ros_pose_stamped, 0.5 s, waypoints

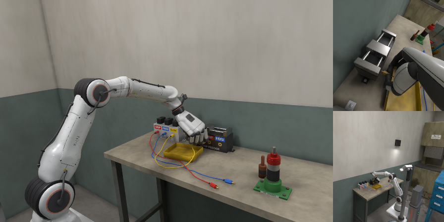R 744 -141 892, 25 14 -96, -5 -99 -16, 0, tips 24 51 155, 27 77 158, 9 64 90, -14 61 80, -31 59 73. Base. Camera -213 -705 1355, 77 59 -24, 59 -80 -8
pose: {position: {x: 0.7443, y: -0.1408, z: 0.8917}, orientation: {x: -0.989, y: 0.034, z: -0.123, w: 0.075}}
gripper: {position: 0.0000}
thumb: {thumb_x: 0.0240, thumb_y: 0.0511, thumb_z: 0.1548}
index: {index_x: 0.0267, index_y: 0.0768, index_z: 0.1575}
middle: {middle_x: 0.0093, middle_y: 0.0639, middle_z: 0.0896}
ring: {ring_x: -0.0144, ring_y: 0.0610, ring_z: 0.0799}
little: {little_x: -0.0312, little_y: 0.0590, little_z: 0.0726}
base: {forward: 0.0000, left: 0.0000, turn_left: 0.000}

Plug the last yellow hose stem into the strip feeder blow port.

pose: {position: {x: 0.7503, y: -0.1399, z: 0.8938}, orientation: {x: -0.989, y: 0.034, z: -0.124, w: 0.075}}
thumb: {thumb_x: 0.0290, thumb_y: 0.0750, thumb_z: 0.1408}
index: {index_x: 0.0305, index_y: 0.0558, index_z: 0.1435}
middle: {middle_x: 0.0093, middle_y: 0.0640, middle_z: 0.0904}
ring: {ring_x: -0.0146, ring_y: 0.0614, ring_z: 0.0794}
little: {little_x: -0.0299, little_y: 0.0592, little_z: 0.0734}
base: {forward: 0.0003, left: 0.0006, turn_left: 0.000}
